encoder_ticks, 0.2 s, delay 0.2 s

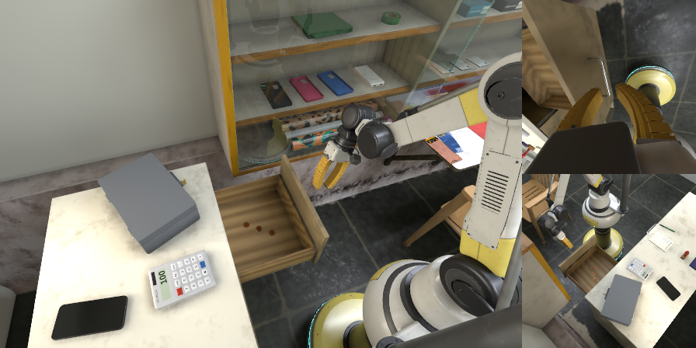R joints 3 28 146 21 99 3, 465 68 162, -14 35 -92, -10 -93 -34, 27. Torso joints 92. Camera 60 493 906, 56 -27 -78, -41 -91 2
2082,2368,3706,2282,3174,2079,27,92

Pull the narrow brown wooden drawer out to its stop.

2106,2322,3635,2279,3183,2056,106,92
